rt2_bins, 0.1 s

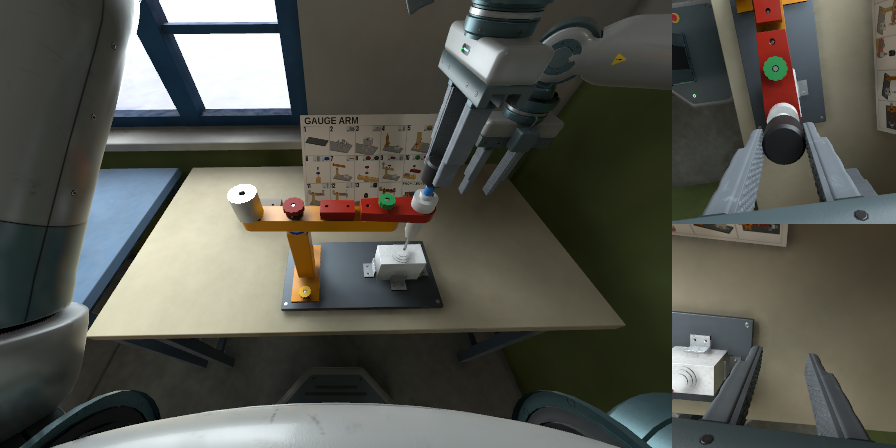R 531 -329 219, 0 0 -100, -3 -100 0, 46. L 425 -162 351, 0 0 -100, 100 1 0, 41. Base. Head 0 50. Camera 132 -3 567, 64 0 -77, 0 -100 0

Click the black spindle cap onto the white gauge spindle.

0 128 128 128 128 128 128 164 128 128 126 128 128 128 193 128 128 128 128 128
